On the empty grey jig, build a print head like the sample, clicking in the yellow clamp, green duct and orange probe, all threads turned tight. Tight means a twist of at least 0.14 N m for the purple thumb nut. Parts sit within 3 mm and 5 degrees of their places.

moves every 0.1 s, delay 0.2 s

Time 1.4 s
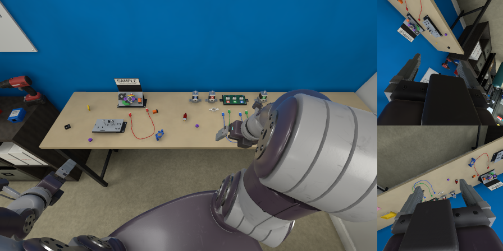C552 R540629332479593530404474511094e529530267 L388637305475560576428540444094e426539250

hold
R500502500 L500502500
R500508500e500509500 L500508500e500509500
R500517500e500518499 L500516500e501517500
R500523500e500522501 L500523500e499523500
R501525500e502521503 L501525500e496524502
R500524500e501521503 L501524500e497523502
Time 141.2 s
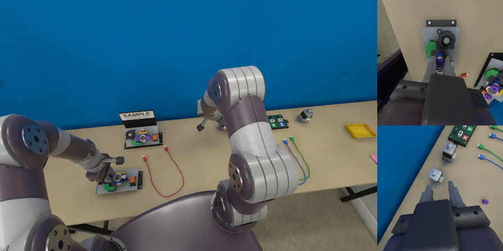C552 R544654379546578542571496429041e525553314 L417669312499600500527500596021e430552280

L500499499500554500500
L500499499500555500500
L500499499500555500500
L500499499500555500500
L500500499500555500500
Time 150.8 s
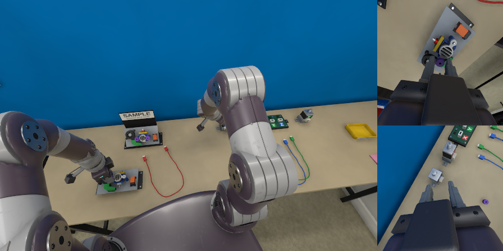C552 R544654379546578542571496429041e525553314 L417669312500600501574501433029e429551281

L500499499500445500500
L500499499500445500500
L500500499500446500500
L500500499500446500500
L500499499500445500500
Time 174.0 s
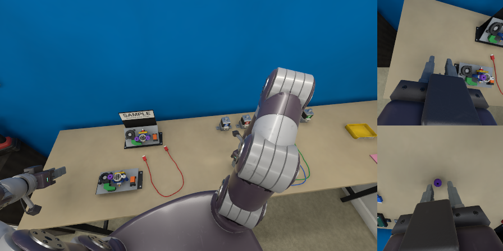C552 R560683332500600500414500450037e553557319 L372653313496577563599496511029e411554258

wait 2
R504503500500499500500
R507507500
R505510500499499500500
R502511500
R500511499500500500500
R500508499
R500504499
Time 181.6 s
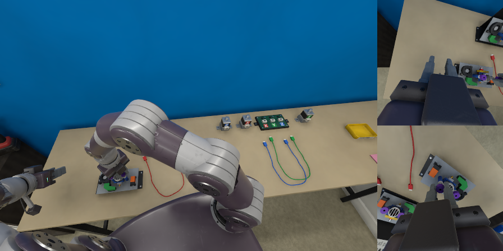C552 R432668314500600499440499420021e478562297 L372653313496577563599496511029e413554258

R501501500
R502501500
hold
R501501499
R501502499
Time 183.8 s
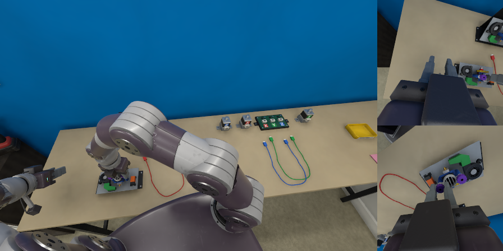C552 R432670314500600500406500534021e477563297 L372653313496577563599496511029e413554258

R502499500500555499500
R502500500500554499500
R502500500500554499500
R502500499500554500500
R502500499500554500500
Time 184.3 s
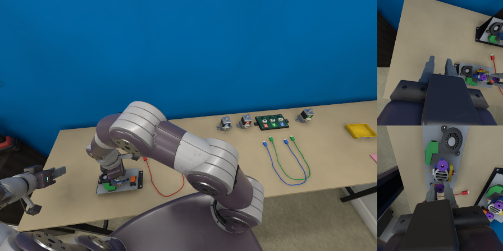C552 R432670314500600500481500598021e477563297 L372653313496577563599496511029e413554258

R502500499500554499500
R502500499500554499500
R502500499500555500500
R502500499500555500500
R502500499500554499500
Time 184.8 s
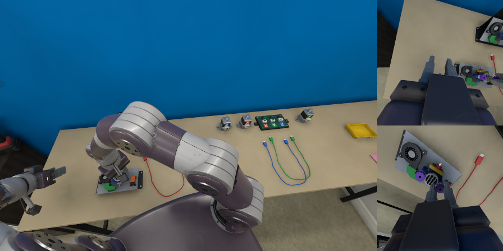C552 R432670314500600500575500567021e477563297 L372653313496577563599496511029e413555258

R502500499500554500500
R502500499500554500500
R502500499500554500500
R502500499500554499500
R501500499500554499500
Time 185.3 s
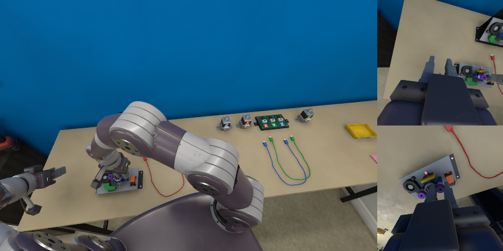C552 R432670314500600500595500470021e477563297 L372653313496577563599496511029e413554258

R501500499500554500500
R501500499500554500500
R501500499500555500500
R501500499500551500500
R501500499500531500500
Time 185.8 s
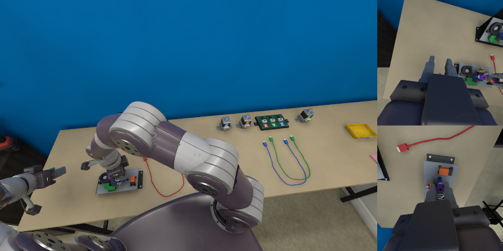C552 R432670314500600500513500401021e477563297 L372653313496577563599496511029e413555258

R501500500500511500500
hold
hold
R501499499500499500510
R501499499500495500508
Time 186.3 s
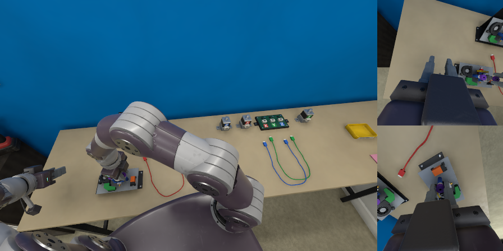C552 R432670314500600500484500401021e477563297 L372653313496577563599496511029e413555258

R501498500500476500500
R501498500500456501500
R501499500500447501500
R502499499500445500500
R501499499500445500500
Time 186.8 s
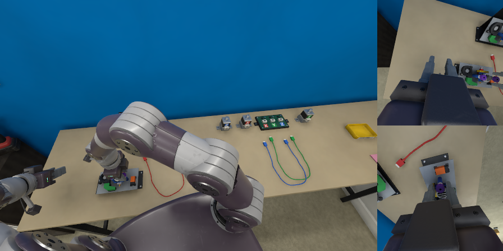C552 R432670314500600500539500408029e477563297 L372653313496577563599496511029e413554258

R501499500500445501500
R501499500500445501500
R501499499500445500500
R501499499500445500500
R501499500499446500500
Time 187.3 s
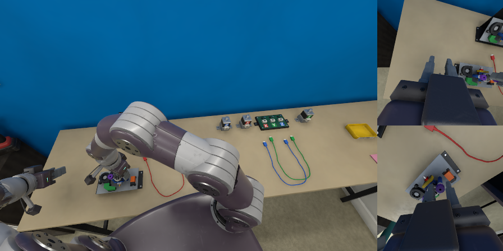C552 R432670314500600500597500478029e477563297 L372653313496577563599496511029e413554258

R502499500499445500500
R502499499500445501500
R501499499500445501500
R501499499500445500500
R501499500500445500500
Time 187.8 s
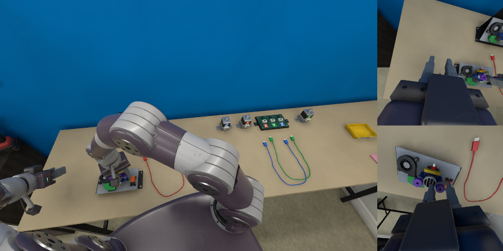C552 R432670314500600499568500573029e478563297 L372653313496577563599496511029e413554257

R501499500500445501500
R501500500500446501500
R502499499500445500500
R502499499500445500500
R501499500500445501500
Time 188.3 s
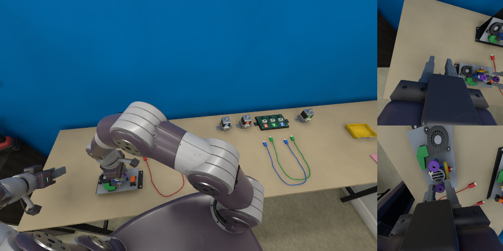C552 R432670314500600499471501596029e477563297 L372653313496577563599496511029e413554258

R501499500500446501500
R501499499500446501500
R501499499500445500500
R502499500500445500500
R502500500500445501500
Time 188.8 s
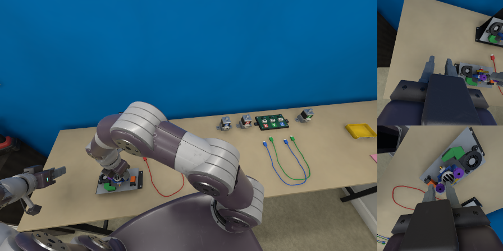C552 R432670314500600499403500523029e477563297 L372653313496577563599496511029e413554258

R501500499500445501500
R501499499500445501500
R501499499500449501500
R502499500500468500500
R502499500500489500500
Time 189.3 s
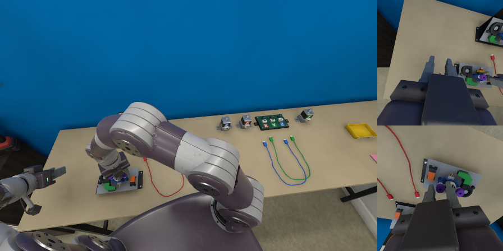C552 R432670314500600500438500422029e478563297 L372653313496577563599496511029e413554258

hold
hold
R501499499500524500490
R501499499500547500500
R501499499500554500500
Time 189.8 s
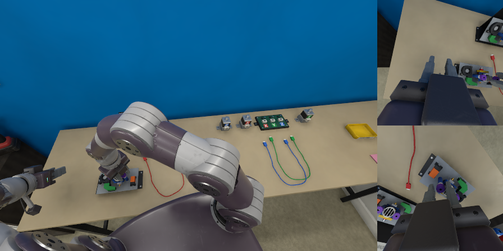C552 R432670314500600500441500419029e478563297 L372653313496577563599496511029e413554258

R501500500500554499500
R501500500500554499500
R501500500501555500500
R502500500501556500500
R502500500500555499500
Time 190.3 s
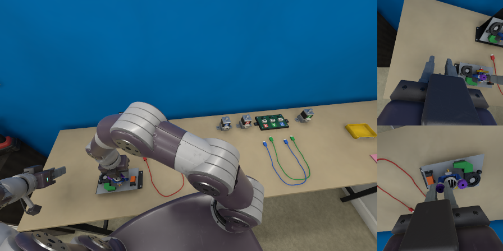C552 R431670314500600499400500508021e477563297 L372653313496577563599496511029e413555258

R502500500500555499500
R502500500500555500500
R502500500500554500500
R502500500500555499500
R502500499500555499500
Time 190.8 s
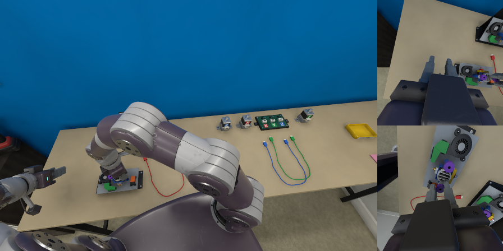C552 R432670314500600500467500594021e478563297 L372653313496577563599496511029e413555258

R502500499500555500500
R502500499500555500500
R502500499500555499500
R502500499500555499500
R502500499500555500500
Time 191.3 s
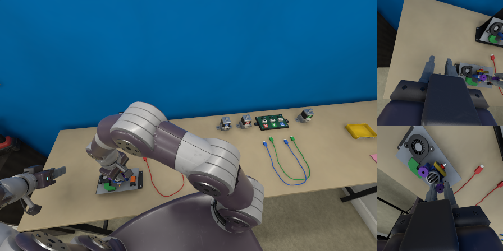C552 R432670314500600500557500582021e478563297 L372653313496577563599496511029e413554258

R502500499500555500500
R502500499500555499500
R502500499500555499500
R502500499500555500500
R502500499500555500500
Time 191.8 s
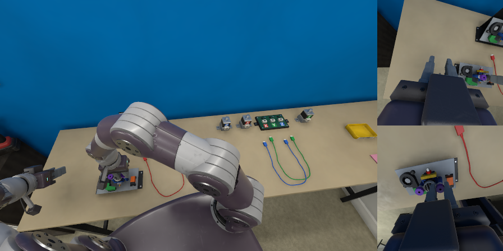C552 R432670314500600500600500492021e478563297 L372653313496577563599496511029e413554258

R501500499500555500500
R501500499500555500500
R501500499500555500500
R501500499500555499500
R501500499500551499500
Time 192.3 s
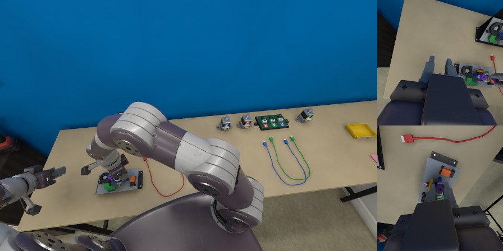C552 R432670314500600500543500410021e477563297 L372653313496577563599496511029e413554258

R501500499500532500500
hold
hold
hold
R501499500500477500508
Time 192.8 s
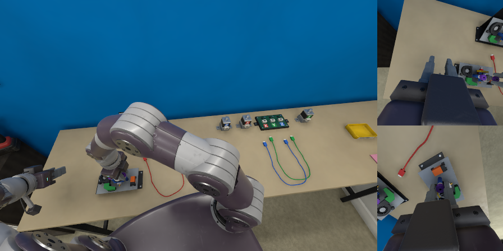C552 R432670314500600500484500401021e477563297 L372653313496577563599496511029e413554257

R501499500500453501500
R501498499500445501500
R502498499500445500500
R501499500500445500500
R501499500499445501500
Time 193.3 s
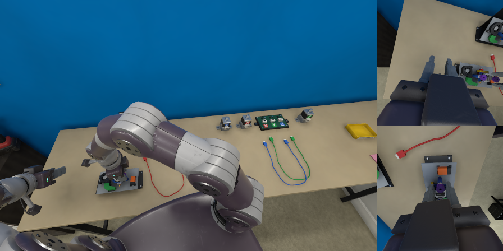C552 R432670314500600500548500412029e478563297 L372653313496577563599496511029e413554258

R501499499499445501500
R501499499500446501500
R501499500500445500500
R502499500500445500500
R502499499500446501500
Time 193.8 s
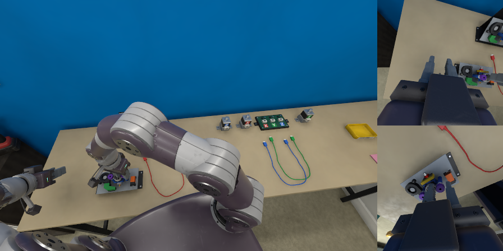C552 R432670314500600499600500498029e478563297 L372653313496577563599496511029e413554258

R501499499500445501500
R501499500500445500500
R501499500500445500500
R501500499500445501500
R502500499500445501500
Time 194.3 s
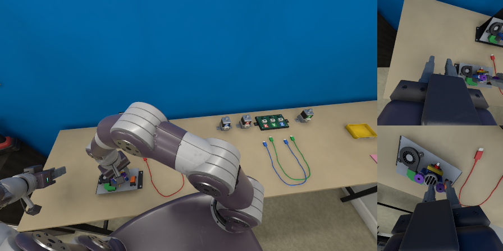C552 R432670314500600500552500586029e478563297 L372653313496577563599496511029e413554258

R502499500500446500500
R501499500500445500500
R501499499500445501500
R501499499500445501500
R501499500500446500500
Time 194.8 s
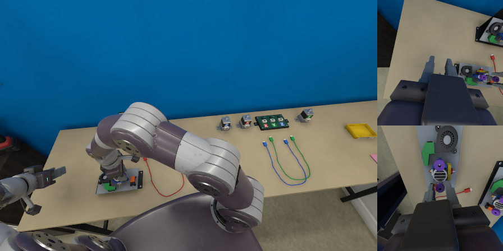C552 R432670314500600499451501587029e478563297 L372653313496577563599496511029e413554258

R501499500500445500500
R502499499500445501500
R502499499500445501500
R501499499500446501500
R501499500500445501500
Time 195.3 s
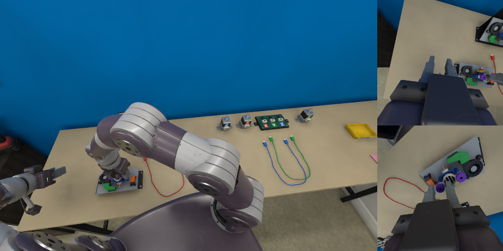C552 R432670314500600499400500502029e478563297 L372653313496577563599496511029e413554258

R501499500500445501500
R501499500500449500500
R501499499500468500500
hold
hold
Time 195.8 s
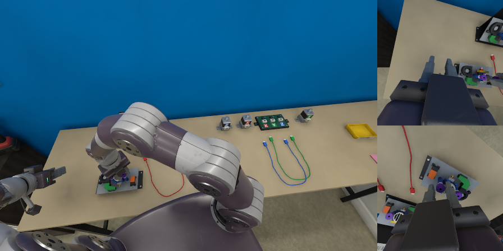C552 R432670314501600500442500418029e478563297 L372653313496577563599496511029e413554258

hold
R502499500500523500490
R502499500500546500500
R501500500500554500500
R501500500500555500500
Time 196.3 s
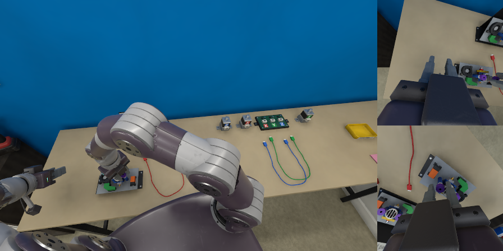C552 R432670314500600499420500439021e478563297 L372653313496577563599496511029e413554258

R501500500500555499500
R502500500500555499500
R502500500501555499500
R502500500501555499500
R502500500500555500500
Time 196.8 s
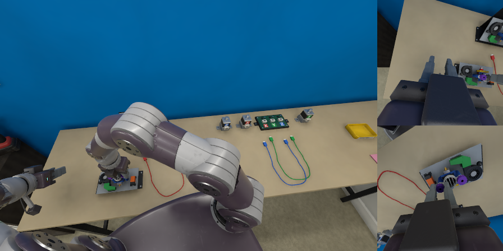C552 R432670314500600499404500529021e478563297 L372653313496577563599496511029e413555258

R502500500500555500500
R502500500500555499500
R502500499500555499500
R502500499500555500500
R502500499500555500500
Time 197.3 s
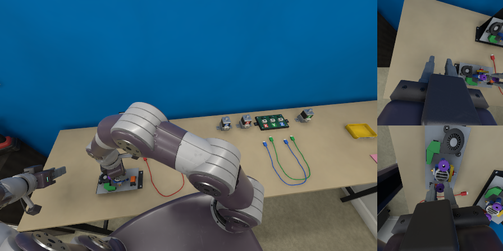C552 R432670314500600499477500597021e478563297 L372653313496577563599496511029e413554258

R502500499500554499500
R502500499500554499500
R502500499500555499500
R502500499500555500500
R502500499500555500500
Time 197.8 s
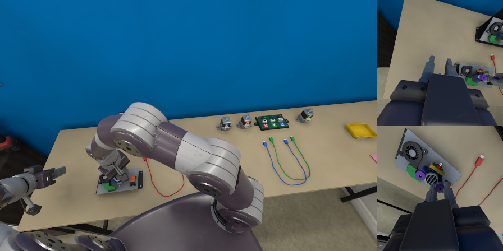C552 R432670314500600500572500569021e478563297 L372653313496577563599496511029e413554258

R502500499500555500500
R502500499500555499500
R502500499500555499500
R502500499500555500500
R502500499500555500500
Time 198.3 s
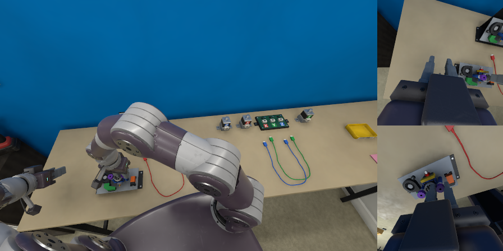C552 R432670314500600500596500472021e478563297 L372653313496577563599496511029e413554258

R502500500500554500500
R502500500500554499500
R502500499500555499500
R502500499500551500500
R501500499500532500500
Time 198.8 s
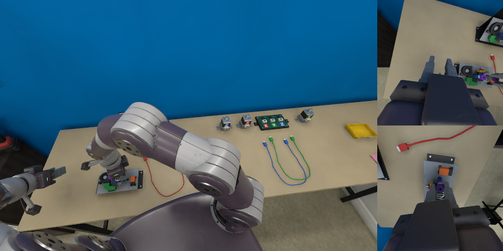C552 R432670314500600499513499401021e478563297 L372653313496577563599496511029e413554258

hold
hold
hold
R502500500500476500508
R502499500500453500500
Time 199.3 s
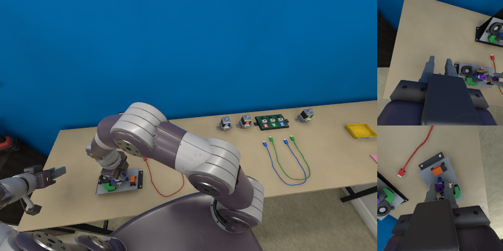C552 R432670314500600499485499401021e478563297 L372653313496577563599496511029e413554257

R501499499500445501500
R500498499500445501500
R501498500500445501500
R501498500500446500500
R501499499500445500500
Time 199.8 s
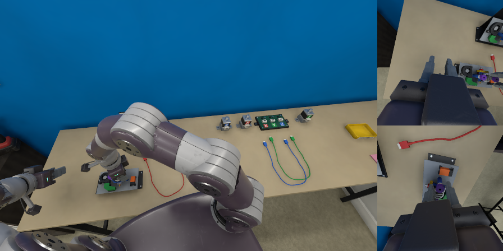C552 R432670314500600500573500432029e478563297 L372653313496577563599496511029e413554258

R501499499500445501500
R501499500499445501500
R502499500500445500500
R502500499500445500500
R501500499500446500500
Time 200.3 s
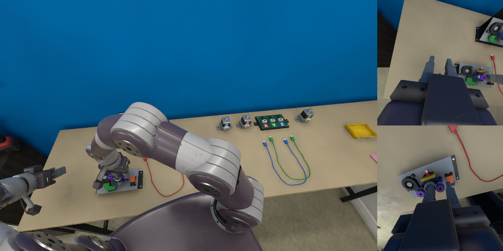C552 R432670314500600499598500519029e478563297 L372653313496577563599496511029e413554258

R501499500500446501500
R501499500500445501500
R502499499500445500500
R501499499500445500500
R501499500500445500500
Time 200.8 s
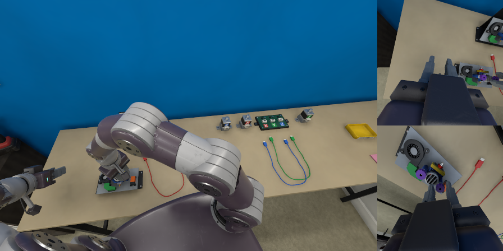C552 R432670314500600500533500595029e478563297 L372653313496577563599496511029e413554258

R501499500500445501500
R501499499500445501500
R502499499500446500500
R502499499500446500500
R501499500500445501500
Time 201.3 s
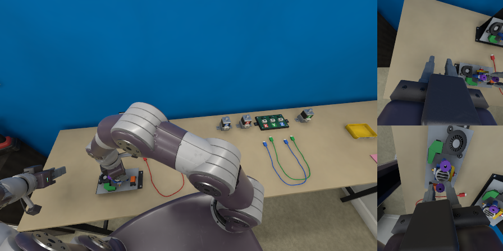C552 R432670314500600499434500576029e478563297 L372653313496577563599496511029e413554258

R501499500500445501500
R501499500500445501500
R501499499500445501500
R501499499500445500500
R502499499500445500500
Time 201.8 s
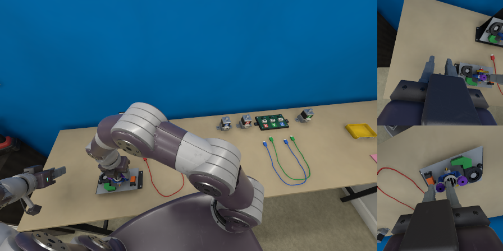C552 R432670314500600499402500481029e478563297 L372653313496577563599496511029e413554258

R501499500500449501500
R501500500500469501500
R502499499500489500500
R502499499
hold
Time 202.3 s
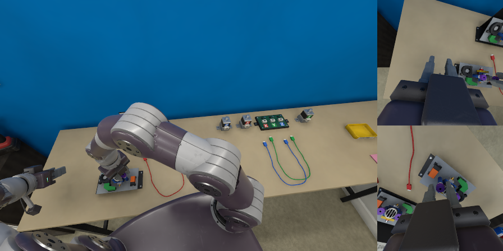C552 R432670314500600500446500416029e478563297 L372653313496577563599496511029e413554258

R501499500500504501490
R501499500500524500500
R501499499500544500500
R501500500500553500500
R501500500500555500500
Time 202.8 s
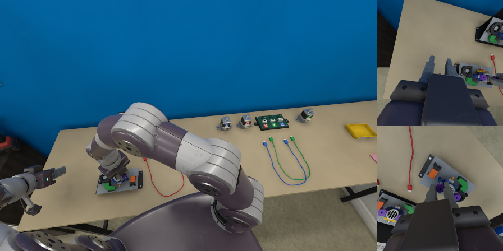C552 R432670314500600499420500440021e478563297 L372653313496577563599496511029e413554258

R501500500500555499500
R502500500500555499500
R502500500501555499500
R502500500501555499500
R502500500500555500500
